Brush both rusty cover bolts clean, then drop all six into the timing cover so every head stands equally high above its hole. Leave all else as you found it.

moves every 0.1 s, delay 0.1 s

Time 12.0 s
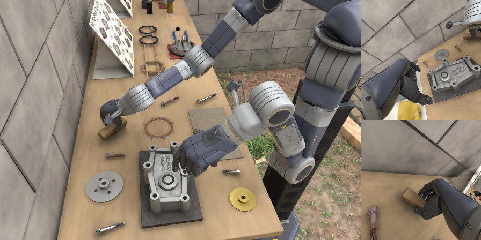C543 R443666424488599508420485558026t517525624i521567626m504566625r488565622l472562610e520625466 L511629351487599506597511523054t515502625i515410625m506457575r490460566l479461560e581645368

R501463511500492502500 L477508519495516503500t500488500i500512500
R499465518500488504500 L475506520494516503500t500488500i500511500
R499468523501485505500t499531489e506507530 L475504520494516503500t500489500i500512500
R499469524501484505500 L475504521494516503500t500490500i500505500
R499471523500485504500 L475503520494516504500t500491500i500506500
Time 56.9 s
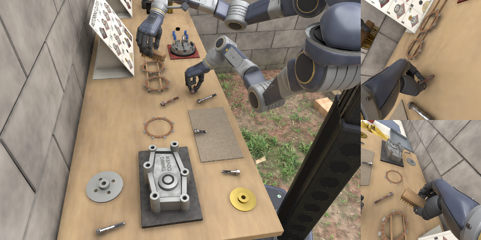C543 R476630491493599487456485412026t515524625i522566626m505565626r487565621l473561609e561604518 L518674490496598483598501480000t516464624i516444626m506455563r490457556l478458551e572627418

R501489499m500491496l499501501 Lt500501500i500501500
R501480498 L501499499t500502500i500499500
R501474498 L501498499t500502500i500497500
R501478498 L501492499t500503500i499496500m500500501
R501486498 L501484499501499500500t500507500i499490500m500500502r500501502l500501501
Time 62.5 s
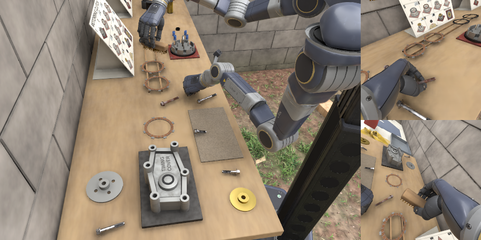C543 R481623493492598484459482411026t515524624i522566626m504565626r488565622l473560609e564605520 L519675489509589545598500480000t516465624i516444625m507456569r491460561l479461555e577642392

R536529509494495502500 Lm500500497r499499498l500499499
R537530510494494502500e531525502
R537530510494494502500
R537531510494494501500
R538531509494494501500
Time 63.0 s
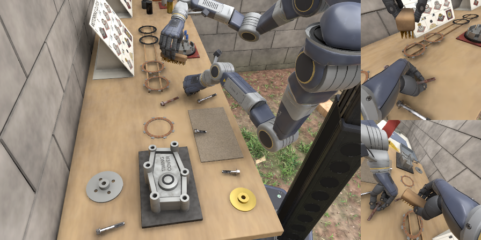C543 R499639498491596472468471410026t515524624i522566626m504565626r488565622l473560609e578617521 L519675489509589544598500480000t516465624i516444625m507456567r490459559l479460554e577642392

R537531509495494502500
R537531510495494502500
R536531509494494501500
R527530501495495501500
R516528493497497501500
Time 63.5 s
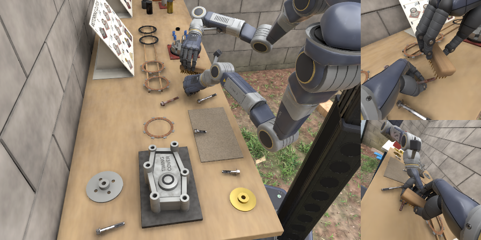C543 R518656503491591461479460411026t515524624i522566626m504565626r488565622l473560609e592628516 L519675489509589544598500480000t516465624i516444625m507456567r490459559l479460554e577642392

R507521490
R501513490500499500500e501502498
R499506493l501500500
R500501497
Rm500491497r500495498l499501501
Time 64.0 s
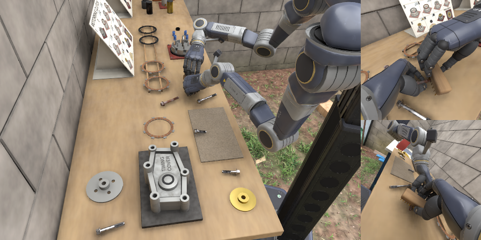C543 R521665499491591459481458411026t515524624i522566626m504565626r488565622l474560609e595631513 L519675489509589545598500480000t516465624i516444625m507456567r490459559l479460554e577642392

hold
hold
R500504499
R503508499r500496499l501499499
R518507495
R528503493
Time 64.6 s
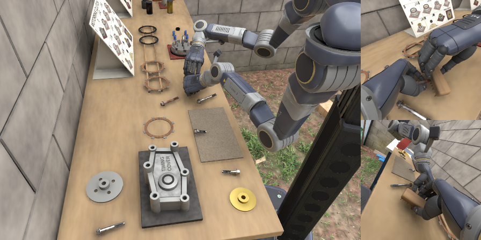C543 R522667499491591459481458411026t515524624i522566626m504565626r487565621l473561609e595631513 L519675489509589545598500480000t516465624i516444625m507456567r490459559l479460554e577642392

R506501497
R477501503
R461501507
R464501507l499501501
R493501500
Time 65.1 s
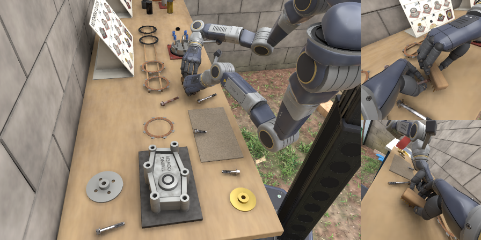C543 R516668501492591459481458411026t515524624i522566626m504565626r487565622l474560608e592630514 L519675489509589544598500480000t516465624i516444625m507456567r490459559l479460554e577642392

R525499493e525512493
R541499489e537519486 Lt500493498i501506498
R538500489e530516483 Lt500494498i501504498m500500499r500499499l500499499
R508501496e504502497 Lt501495499i501504499
R476501504e478488513
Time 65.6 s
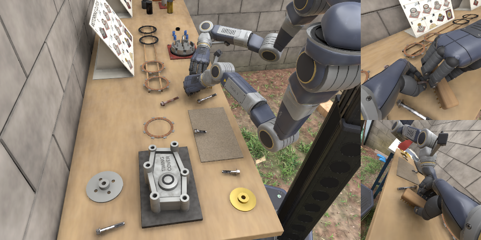C543 R528668498490591459481458411026t515524624i522566626m504565626r487565622l473562609e600634510 L519675489509589544598500480000t515465624i516444625m507456566r490458559l478459553e577642392

R461501508e464481518 Lt501496499m500500501l501501501
R464501506e466481514 Lr500500501
R493500499
R526499493 Lt500495499i501506498
R541499490 Lt500493498i500507497m500500499r500500499l500499499
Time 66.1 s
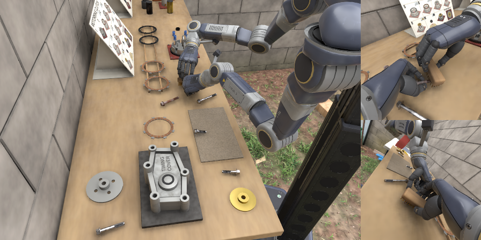C543 R516668500492591459481458411026t515524624i522566626m504565626r487565622l473562610e589628515 L518675489509589545598500480000t516465624i517444626m507456567r490458560l479460554e577642392

R537500490 L502500499t501494499i501505498m500500498r500500498
R507500496 Lt501495499i500503499m500500499r500500499
R476500504
R462501508 Li500504499m500500501
R465501507 Lr500500501l500500501
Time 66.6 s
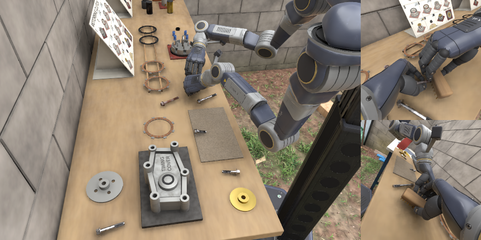C543 R520668500491591459481458411026t515524624i522566626m504565626r487565622l473562610e596632512 L519675489509589545598500480000t516465624i516444625m507456566r490458559l479459553e577642392

R495499499e496496504 Lt501495498i501506498
R526498493e526513493 Lt500494498i501508497m500500499r500500499l501500500
R541499490e536520484 Lt501492497m500500498l500500499
R537500490e530516483 Lt501493498i501506498r500499498l500500498
R507500496 Lt501496499i501504499l500500499
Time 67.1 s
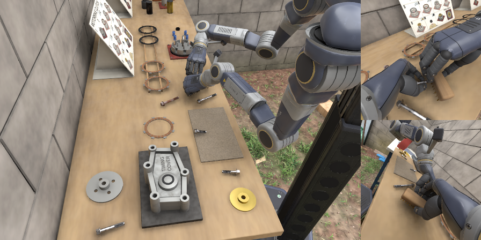C543 R526668499491591459481458411026t515524624i522566626m504565626r487565622l473562609e597632512 L519675489509589544598500480000t516465624i516444625m507456565r490458558l478459553e577642392

R476500504 Lm500500501r500500501l501500500
R461501508 Lt500496499l501500501
R465501507 Lm500500502
R495499500 Lt500495499
R526499493 Lt500494499i501506498
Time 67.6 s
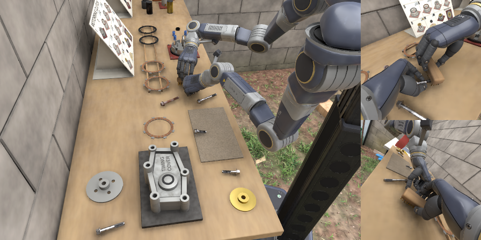C543 R514668501492591459481458411026t515524624i522566626m504565626r487565622l473562610e588627515 L518675489509589545598500480000t517465624i517444625m507456566r490458559l479459553e577642392

R541499489 Lt500492498i501507497m500500499r500500499
R537499490e531516485 Lt501491497i501508497m500500498r500499498l500500499
R507500496e506501500 Lt501495498i500505498
R476501504 Lt501496499i500504499r499500500
R461501508 Lm500500501r500501501l500500501
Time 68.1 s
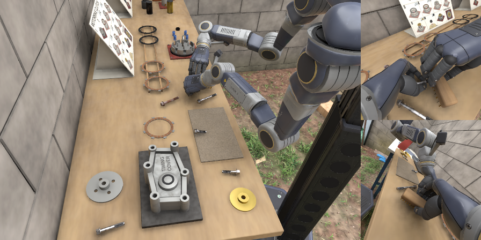C543 R525668499491591459481458411026t515524624i522566626m504565626r487565622l473562610e600633510 L519675489509589544598500480000t516465624i516444625m507456565r490457557l479459552e577642392

R465500507
R495499499 Li501505498
R527499493 Lt500494498i501506498
R541499490 Lt500492498i501507498m500500499r500500499l500500499
R537500490e530516485 Lt501491497i501508497m500500498r500499498
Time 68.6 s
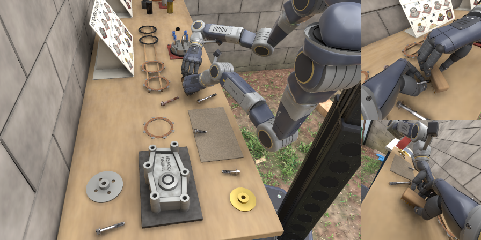C543 R521668500491591459481458411026t515524624i522566626m504565626r487565622l473562610e593630513 L518675489509589545598500480000t516465624i516444625m507456566r490458558l478459553e577642392

R507500496e506502500 Lt501495499i501505499
R476500504 Lt501496499i501504499m499500500r499500500l501500500
R461501508 Lm499500502r500501502l501500501
R465500507
R495499500 Lt500495499i501506498m500500501r500500501
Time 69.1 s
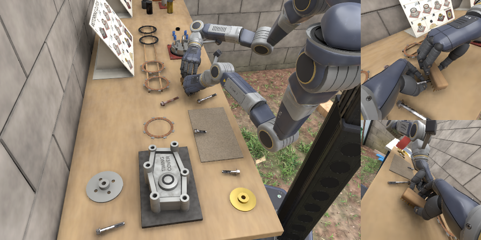C543 R516668501492591459481458411026t515524624i522566626m504565626r487565622l473562610e592629514 L518675489509589545598500480000t517465624i516444626m506456565r490458558l479459553e577642392

R523499493 Lt500494498i501507497
R524499493t502531490m501490496r501495498 Lt500492498i501508497m500500498r500499498l500500499
Lt501491497i501508497
Lt501494498i500504498
Lt501495499i500503499
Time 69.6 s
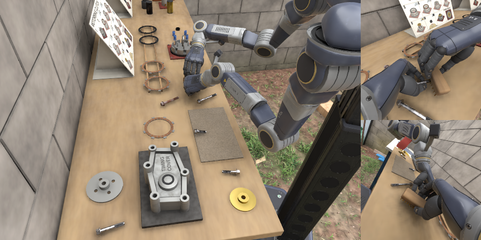C543 R521668499491591459481458411026t515524625i522566626m505565626r488565621l473562610e594631513 L519675489509589545598500480000t516465624i516445625m506456564r490458557l478459552e577642392

R501499499 Lt500496499m500500501r500500501
R502494499500501500500 Lt500498500i500501500r500500501
R502486501500502500500 L501499499t500501500i500499500m500500501r499500500
R503476506500505500500 Lt500502500i500498500m500500499r500500499
R505471510500509500500e512499503 L500497499t500503500i500497500m500500499
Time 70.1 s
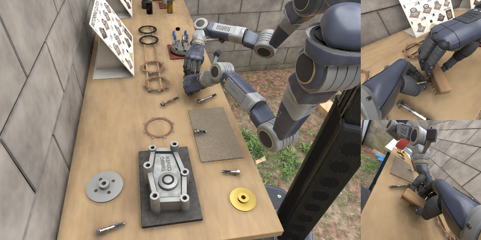C543 R521664500490591459479458412026t515524625i522566626m505565626r488565621l473562610e595631513 L519675489509589544598500480002t516466625i516443625m506456565r490458558l478459552e577642392

R506478513499513500500 L500491498t500504500i500496500
R507487515499515501500 L500484496500501500500t499509500i499489500m500501503r500501504l500502502
R508492516500516501500 L495477491500504500500t499507500m500502504l501503503
R507492516500516500500 L489473487500507501500m500501507l500501505
R507493515500516500500 L482481483500511500500m500500506r500500502
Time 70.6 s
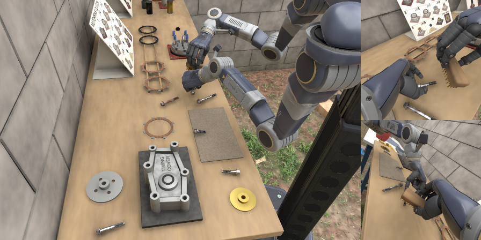C543 R524655509479590463457457421026t515524625i522566626m505565626r488565621l473562610e604634511 L517667487511589544597500476015t515475625i515433625m506457568r490459561l479461554e576642392

R507494514500516500500 L476492481500514500500i500499500r500500502l500500503
R505496511500512500500 L474497481500516500500
R504497507500508500500 L475497482500517500500m500499502r500500502l501500502
R502498504 L475497481500517500500r500500502e485496510
R501499500500501500500 L474498481501517500500
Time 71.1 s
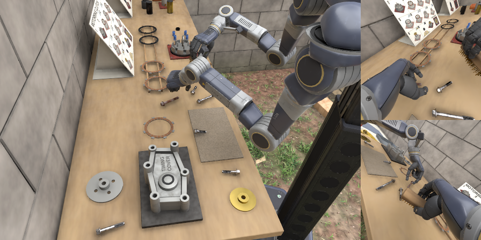C543 R526653516471590468440457433026t515524625i522566626m505565626r488565621l473562610e609637505 L504663477523589539586500450017t515476625i515431625m506457573r490459563l479461558e570641392

R501499499 L475498482501517500500r500500502l500500501
L475498481500516501500r500501501
L477503482500516501500
L480508485500514500500r500501501
L488512490500509500500
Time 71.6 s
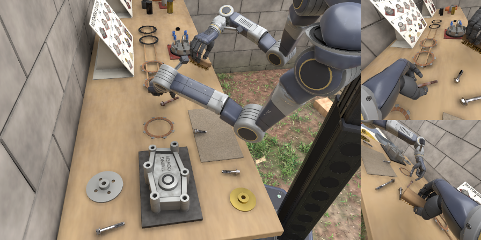C543 R526653516471590468440457433026t515524625i522566626m505565626r488565621l473562610e609637505 L491664467534589531567500425017t515476625i515431625m506456574r490460565l479461560e558637397

L497513496
L501508499
Rt503531489i498483494m500491496r500496499
L501500498
hold
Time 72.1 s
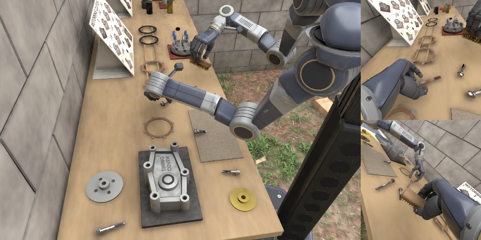C543 R526653516471590468440457433026t516524625i521566626m505565626r488564621l473562610e609637505 L489668466535589529563500422017t515476625i515431625m506456574r490460566l479461560e555636398

L501500499
L501503501
L501507504
Rt501531489 L502511506500501500500
L502513506
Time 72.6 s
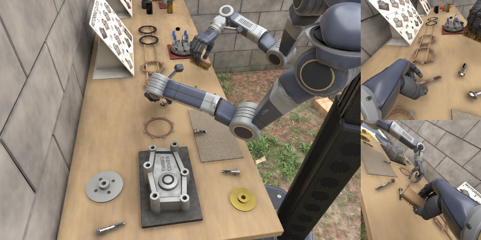C543 R526653516471590468440457433026t517524625i520566625m505565625r488564621l473562610e609637505 L489670467536589528563500422017t515476625i515431625m506456574r490460566l479461560e555636398

L501511504
L501508501
hold
hold
Rt500531489
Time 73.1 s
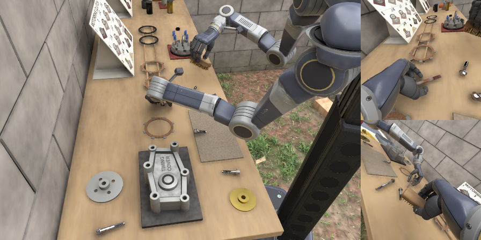C543 R526653516471590468440457433026t516524625i520566625m505565625r488564621l473562610e609637505 L489675469536589528562500422017t516476624i515431625m506456574r490460566l479461560e554636398

Lt499500500
Lt499496500i500503500
Lt499495500i499504500
hold
L501501499t499494499i500504500
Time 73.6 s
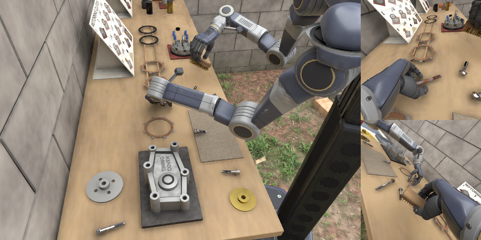C543 R526653516471590468440457433026t516524625i520566625m505565625r487564621l473562610e609637505 L489675469536589528562500422014t516474625i515433625m506456574r490460566l479461560e554636398

Lt499494499i501505500
hold
Lt499496500i500505500
Rt499531489 Lt499497500i500505500
Lt499496500i500505500
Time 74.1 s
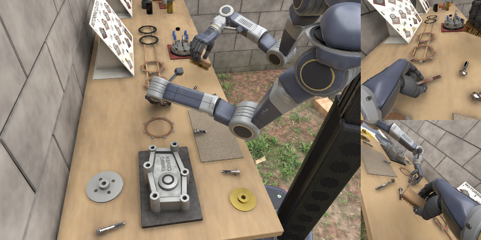C543 R526653516471590468440457433026t516524625i520566625m505565625r487564621l473562610e609637505 L489675469536589528562500422006t516469624i516439625m506456574r490460566l479461560e554636398

Lt499495500i501505500
Lt499495500i501505500
Lt499495500
Lt499497499i500503499
R499499498 L501500499t499492497i501507497m500500499r500500498l500500499
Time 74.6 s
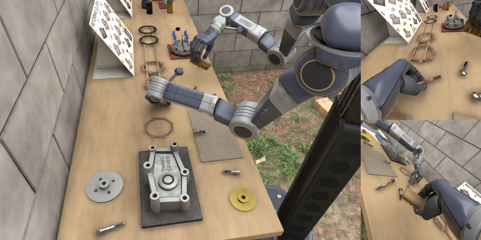C543 R526653516471590468440457433026t515524625i520566625m505565625r487564621l473562610e609637505 L489675469536589528562500422001t516466625i516444626m506456574r490460566l479461560e554636398

R494500493 L501493499t500488495i502511495m500500497r500500497l501500497
R487501486500499500500 L499485498500499501500t500489496i502510496
R476502475 L488480492500494501500t501494498i501506498m500500497r500500497
R467504467500498500500e488498502 L477481485500490500500t501495499i500505499m500500497r500500497l500500497
R462504463501497500500 L465489480501487499500m500500497
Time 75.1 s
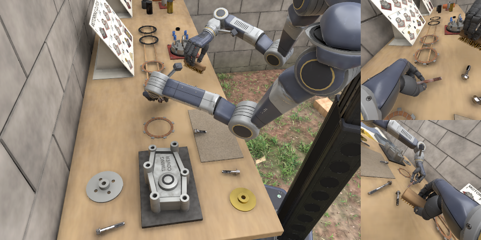C543 R518654508472590467441457432026t515524625i520566625m505565625r487564621l473562610e607638504 L486669467533589530567500425000t515465624i517444625m506456571r491460563l479461557e554635398

R460504463 L461499478501485500500t501495499m500500497r500499498l500499498
R460505462500498501500 L472510484500489500500
R461505462500498501500 L486516491500493500500t501494498i501506497m500500498r499499499l500499499
R461504462500498500500 L495516496t501492498i501507497m500500498r499499498l500499499
R462504463500498500500 L500513498t501493498i501506498m500500498l500499498
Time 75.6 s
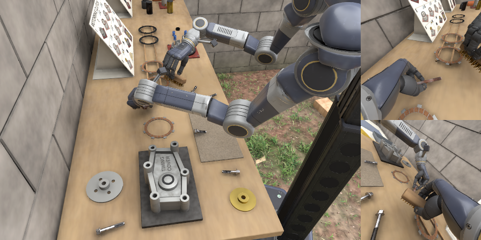C543 R496657488474591466444458429026t515524625i520566625m505565625r487564621l473562610e595635506 L471672459528589537580500440000t516465624i516445625m506456567r490459560l479460554e549633398

R466508466e471490502 L501507499500499501500t501495499i501504499m500500499r500499499l500499499
R471513471501499501500 Li501505499
R481515479 Lm500500501l500500501
R490513487
R496507494 Lr500500501
